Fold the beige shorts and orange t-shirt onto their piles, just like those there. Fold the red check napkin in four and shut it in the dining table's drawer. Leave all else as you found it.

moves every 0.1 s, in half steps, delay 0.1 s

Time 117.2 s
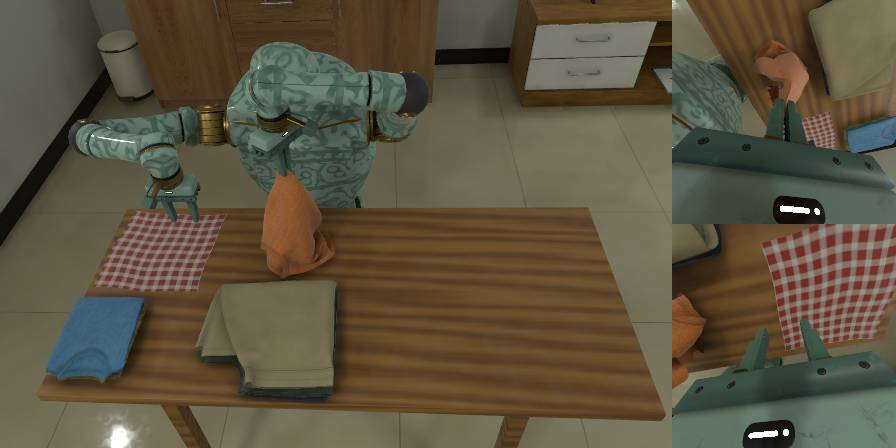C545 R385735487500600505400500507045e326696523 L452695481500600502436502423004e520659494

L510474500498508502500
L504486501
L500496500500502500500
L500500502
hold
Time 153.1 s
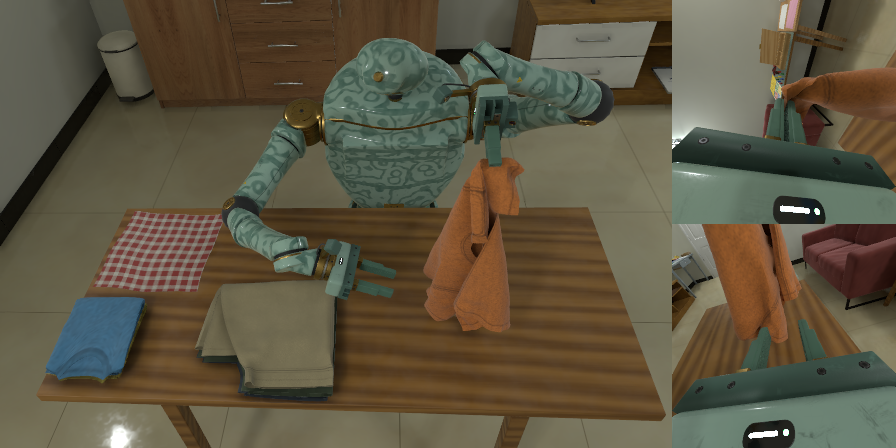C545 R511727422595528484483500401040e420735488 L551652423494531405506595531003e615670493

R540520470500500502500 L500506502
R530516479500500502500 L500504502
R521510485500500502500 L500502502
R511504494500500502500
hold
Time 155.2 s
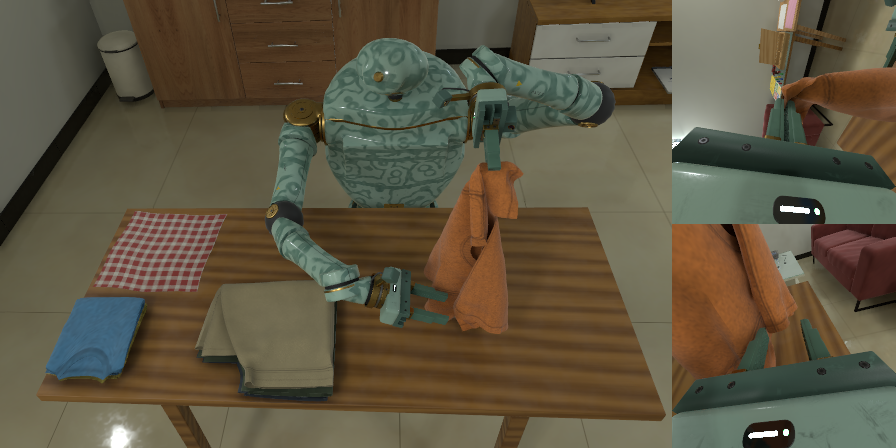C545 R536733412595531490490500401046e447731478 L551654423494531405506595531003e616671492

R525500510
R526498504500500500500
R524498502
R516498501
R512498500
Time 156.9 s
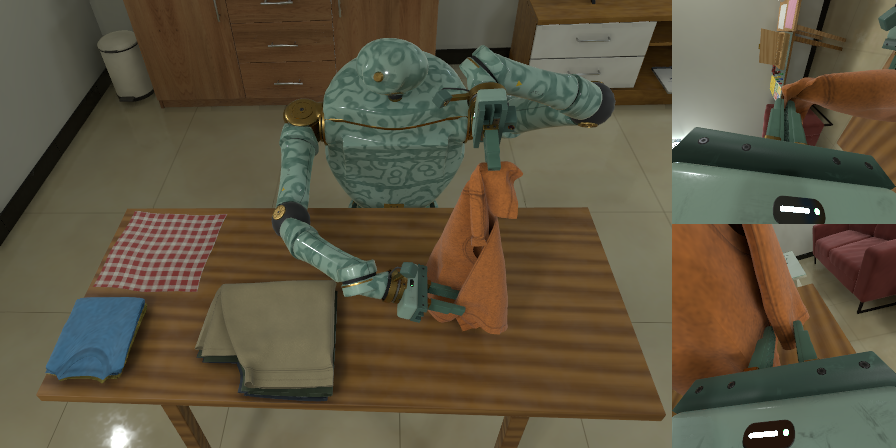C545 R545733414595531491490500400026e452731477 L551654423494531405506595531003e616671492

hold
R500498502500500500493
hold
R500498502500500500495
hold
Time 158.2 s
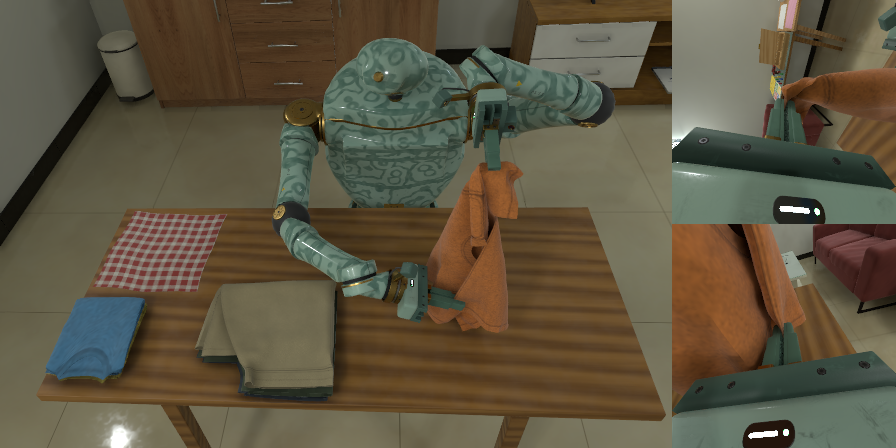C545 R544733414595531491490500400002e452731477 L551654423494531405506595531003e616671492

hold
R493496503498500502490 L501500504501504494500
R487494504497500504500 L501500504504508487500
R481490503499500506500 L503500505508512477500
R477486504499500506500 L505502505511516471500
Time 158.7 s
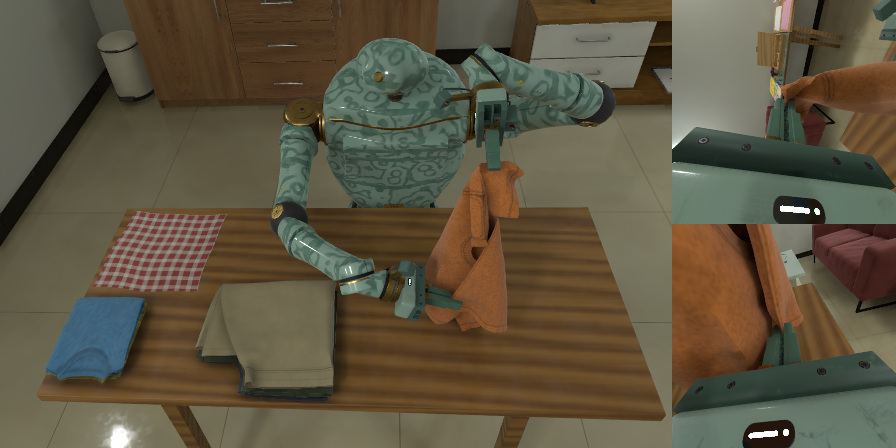C545 R543732414594532490490499401002e450731477 L551655424493534406514593533003e616671493

R475484506499500506500 L507500507511516471500
R473484505497500508500 L507500507511516469500
R475484506497500508500 L505502507511516469500
R475482506499500506500 L505502507511516469500
R475482506499500506500e478478500 L507504509511516469500
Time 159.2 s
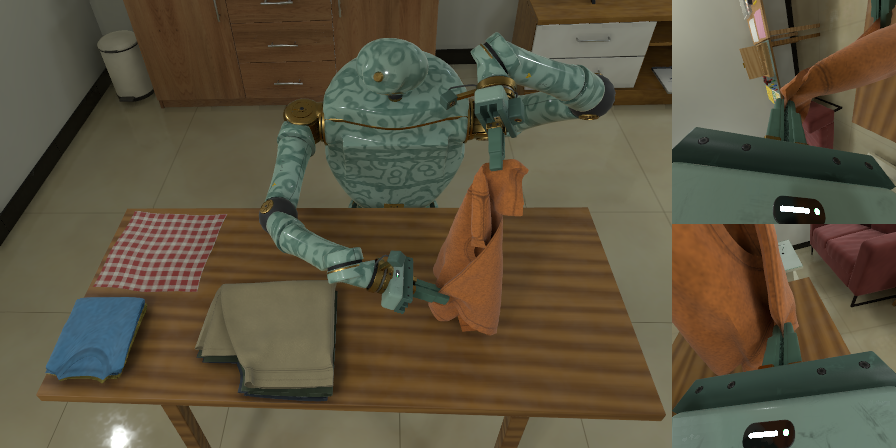C545 R535728415592539489490497401002e443727477 L553656425490549413548579539003e616667495

R474480508497498508500 L507502509511516469500
R474480508497498508500 L509502510511516469500
R474482508499500508500 L509502510511516469500
R474480508499500506500 L509502508511516469500
R472478507497500506500 L507500509511518469500e486488502
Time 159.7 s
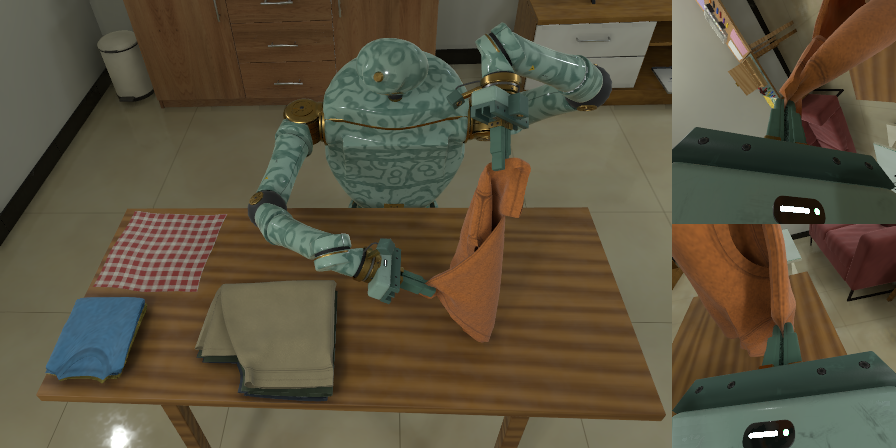C545 R528724416589544489490494401002e438722478 L555657427493559420572559537003e614664497

R474478510496500510500 L507502509509520471500
R472478509496502511500 L507502509504524474500
R474478512496500511500 L507502509502528476500e509508497
R471476513496500511500 L506502511502528476500e507512493
R471474515496502513500 L507506509502528476500
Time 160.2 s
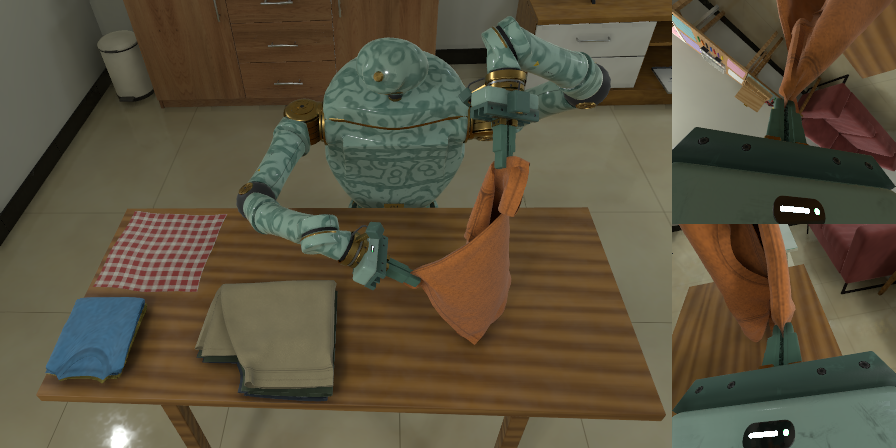C545 R521718419585552486490490401002e433716479 L556658429491566425591536521003e613663498

R471472517496502513500 L506506511502528476500
R472472520496500513500 L506506513502528478500
R472472522496500513500 L506508513502528478500
R472470522496500513500 L506510513502530478500e511510498
R470470521496500511500 L508508514502530476500e509510495
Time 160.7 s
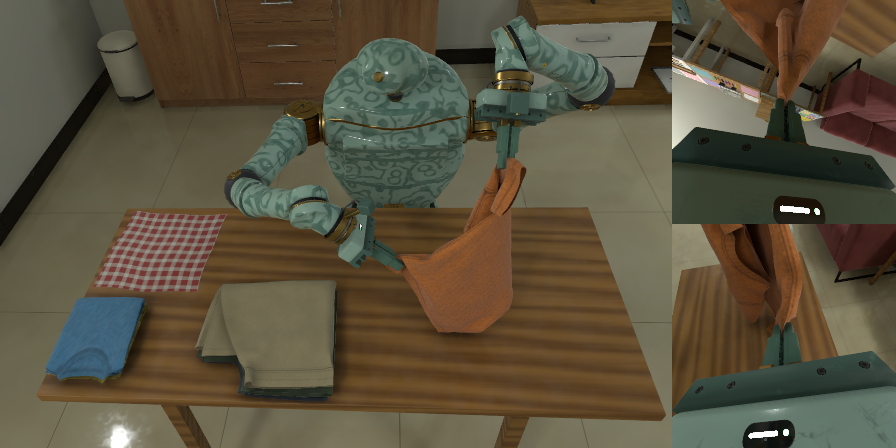C545 R512710424576562483491484402002e426707482 L558661432486570430599513493003e617665498

R472470522496502511500 L508508512502528476500
R474470524496502513500 L506510513502528478500
R474470524496500513500 L506512513502528478500
R476470522496500513500 L508510512504528476500
R476470520496502513500 L507510509504528476500
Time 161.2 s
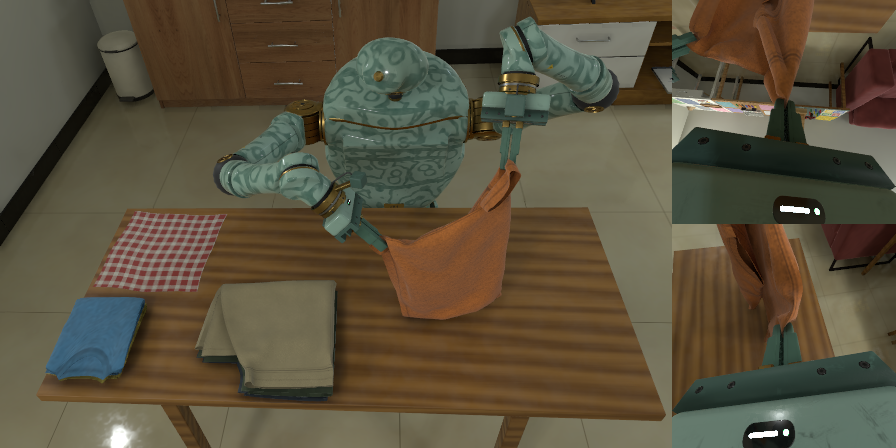C545 R504703429568570479491479403002e421699486 L560664435484575436594491467003e619666499

R478470521496502511500 L507508509502528478500
R478470521496500511500 L506508511499530482500e509516493
R481472519496502511500 L505508509498534487500
R482472519498502512500 L503508507499536492500
R482470519498502512500 L503506509499536494500
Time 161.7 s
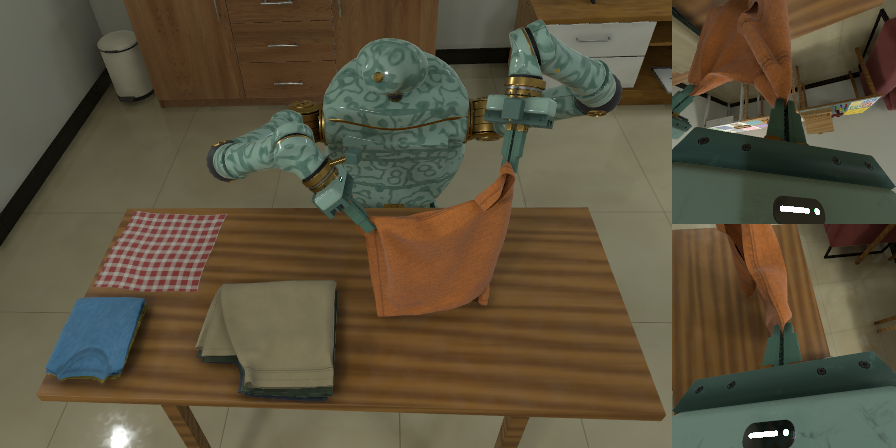C545 R499696434561576475492475404002e419693488 L561666437479578441579478443003e621668499

R481470519496502511500 L502508511497536493500
R481472519496502511500e495464517 L502508511497536493500
R482472519498502512500 L501508508497536493500
R484470520498504512500 L502508511497536495500
R484472520498504512500 L503510509499536496500
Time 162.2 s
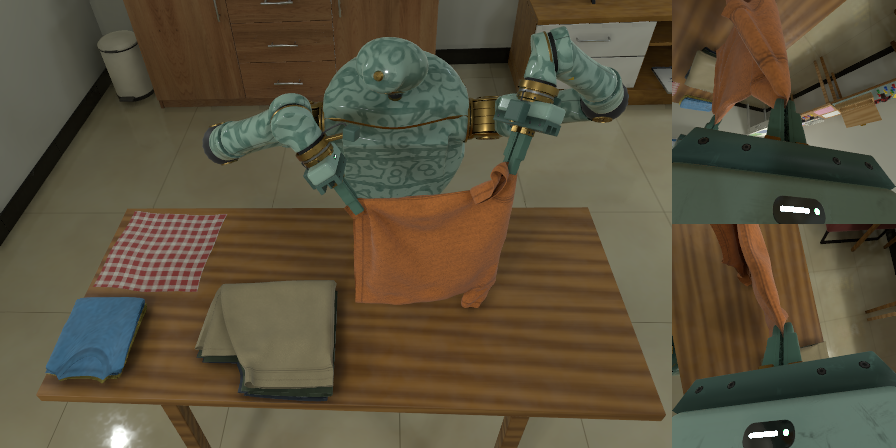C545 R493687439550582471493471405002e419682493 L562669439463578449551471419003e627674499

R484472520498502512500 L503510509499536494500
R484470520498502512500 L502508511497536493500
R484470520496502511500 L502508511497536493500
R487470518496502511500 L505510509499536494500
R487470518498504512500 L503510509499536494500
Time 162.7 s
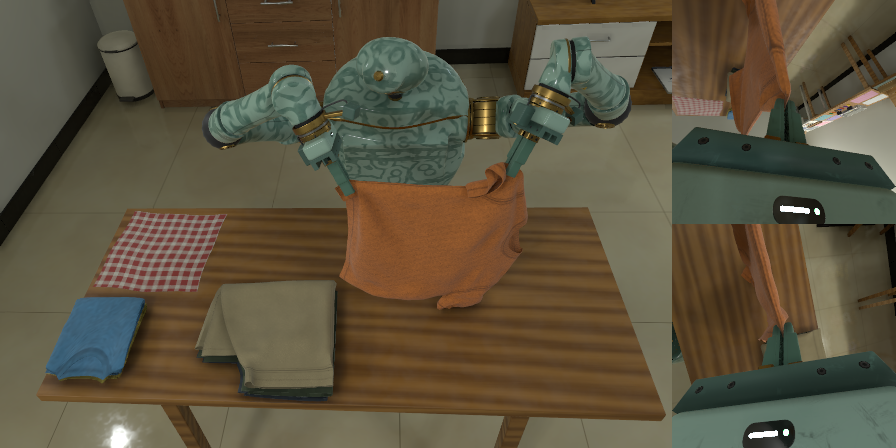C545 R489681443541585468494468405002e419676497 L563672441454580461522468408003e628676498

R489474516498502512500 L503508507497532495500
R491476517498502510500 L503506507497528495500
R492482511499502506500 L503504507499522496500
R495488507497502504500 L501504504501514496500
R497494506 L500502502500508498500
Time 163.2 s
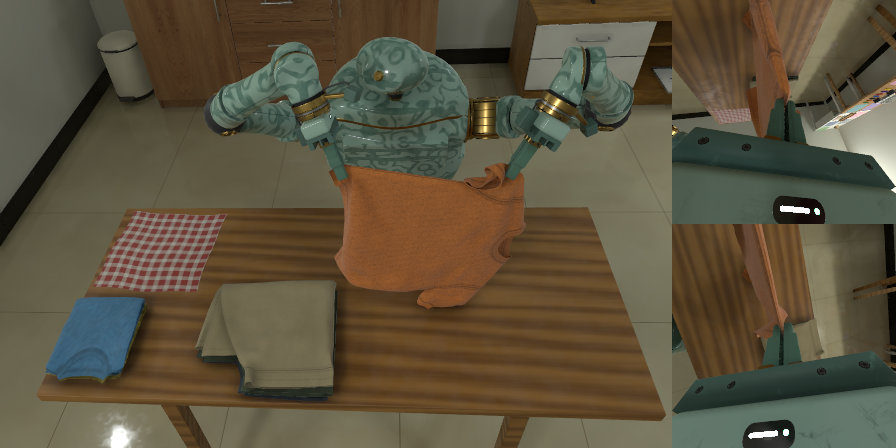C545 R487675447533588466494466406002e421669500 L563674442448581472496466406003e628678497

R499496504500500502500 L500500502
hold
hold
hold
hold
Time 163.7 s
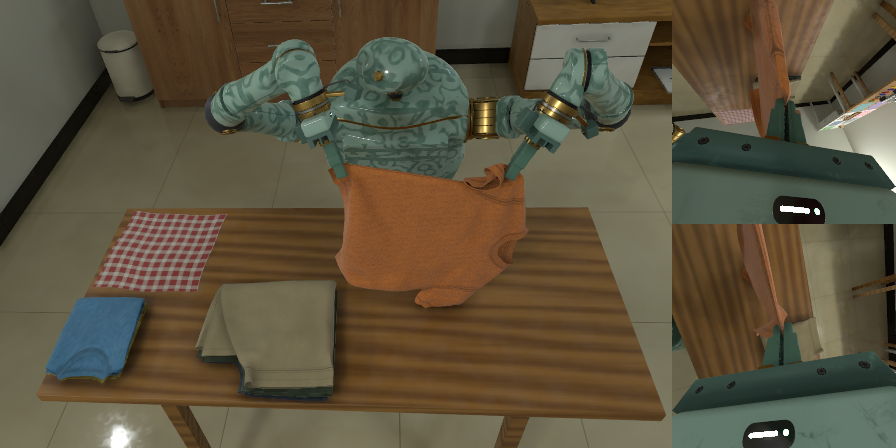C545 R486674447532588466494466406002e422668501 L563674442448581474494466406003e628678497

hold
hold
hold
hold
hold
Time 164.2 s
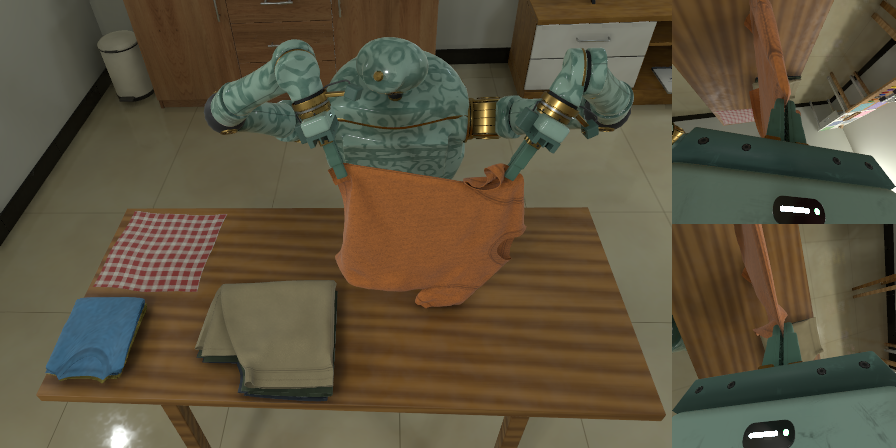C545 R486674447532588466494466406002e422668501 L563674442448581474494466406003e628678497

hold
hold
hold
hold
hold
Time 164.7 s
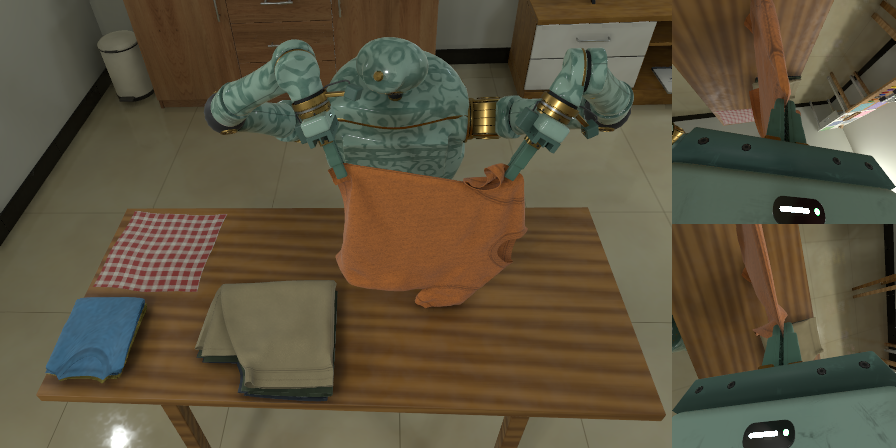C545 R486674447532588466494466406002e421668501 L563674442448581474494466406003e628678497

hold
hold
hold
hold
R501500516498500500500 L501496516
R503500533496500499500 L503492533
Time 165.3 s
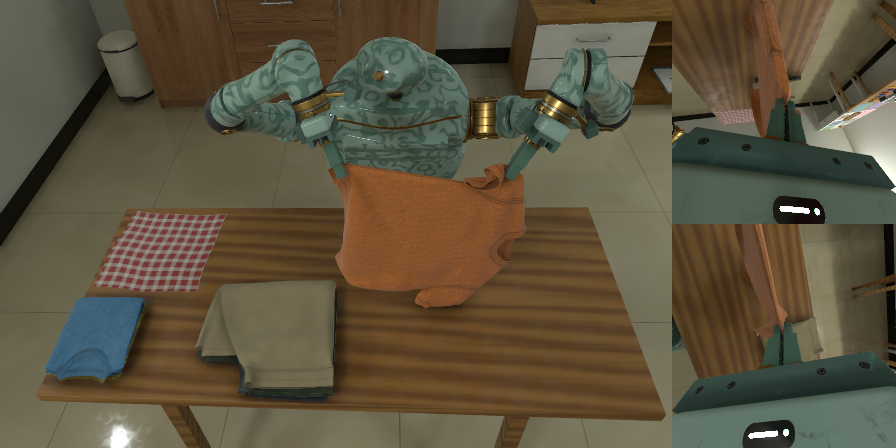C545 R487674447532588466494466406002e421668501 L563674443448581474494466406003e628678497

R504498549494498499500 L504488549
R504500560494498499500 L504486560
R505502564496500499500 L503486563
R505502564496500499500 L503486563
R505502564496498499500 L505488564
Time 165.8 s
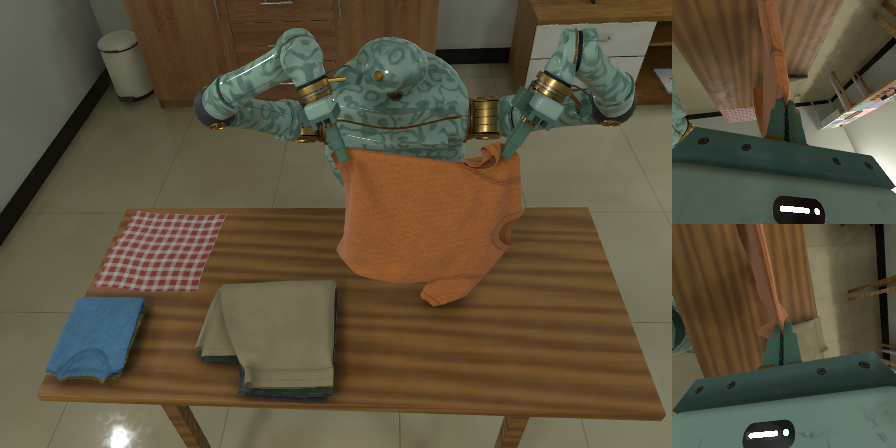C545 R488675462533586461494461408002e415668506 L564671457448581473494465406003e633678502

R505502564496498499500 L505488564
R505502564496498499500e485504514 L503486563
R505500564494498499500e488504512 L503486563e509502510
R506502562494500499500e489498516 L504488562e509502510
R506502562496500499500e492498513 L504488562e508498514
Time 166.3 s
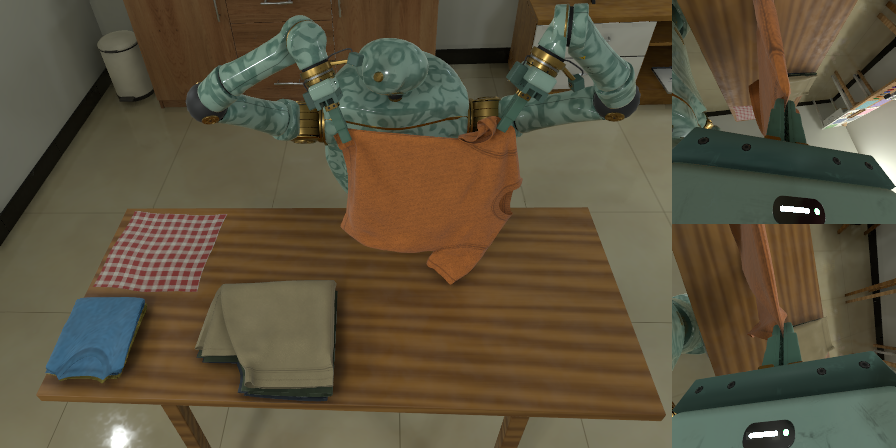C545 R489676479534583457494456410002e409668512 L565668474448581473494465406003e637678507

R504502558496498499500e494498511 L504488558e505498509
R504502547e494494513 L504488547e500502502
R502500537498500500500 L502492535
R502500527498500500500 L502494525
R502500514 L502496514
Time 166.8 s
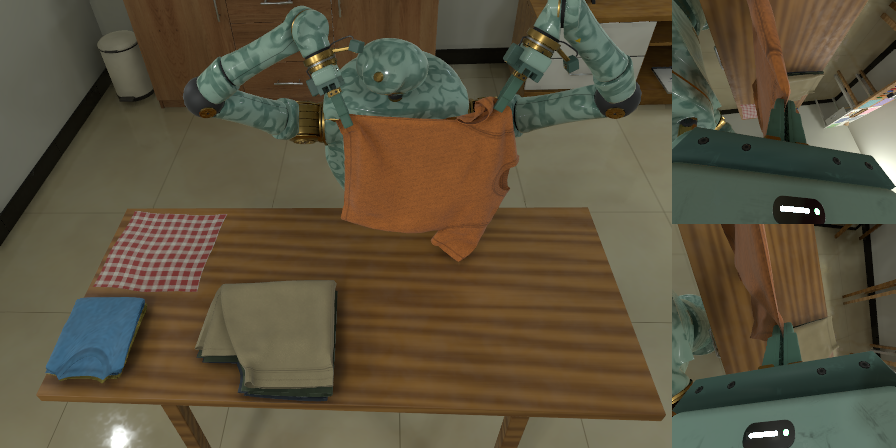C545 R490677492535582454494453412002e407667516 L566666487448581474494466406003e638678510

R501498504
hold
hold
B499501500
B495504500
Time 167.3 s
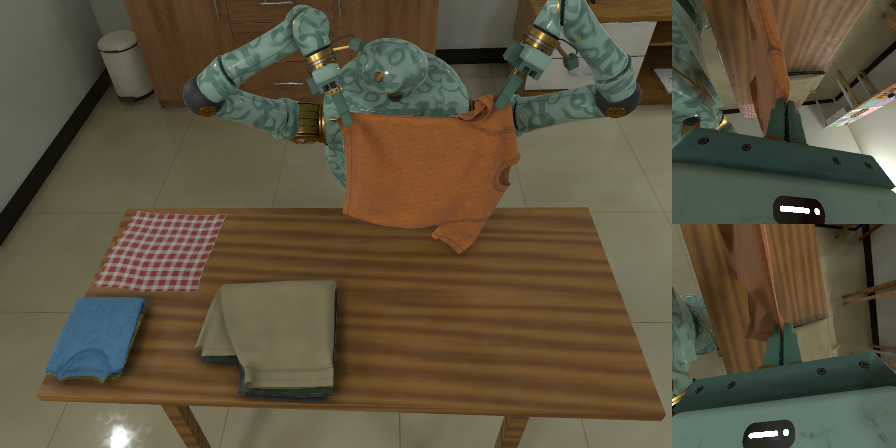C545 R490677492535582454494453412002e407667517 L566666488448581474494466406003e638678510

B488509500
B480516500
B472522500
L503498505 B465526500
B461529500
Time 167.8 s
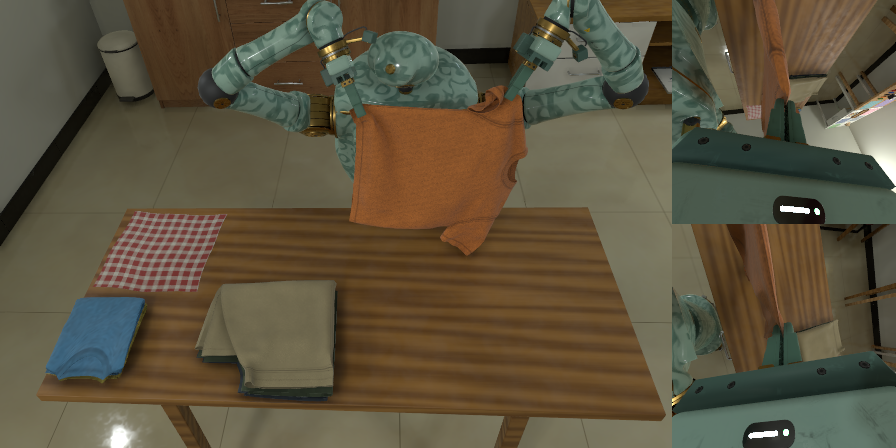C545 R499677502535582454494453412002e414667525 L575666497448581474494466406003e645678518

B459532500
B458532500
B460530500
B464528500
B469524500
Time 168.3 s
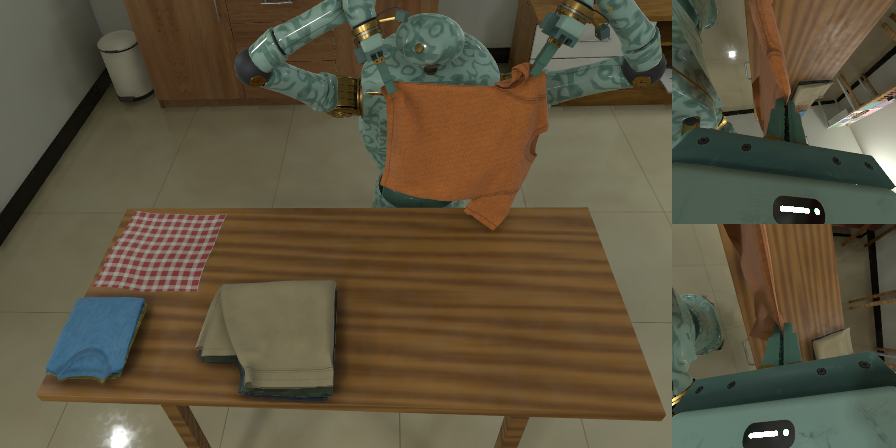C545 R518677525535582454494453412002e435667549 L594665521448581474494466406003e666678542

B476518500
B484512500
B493506500
hold
hold
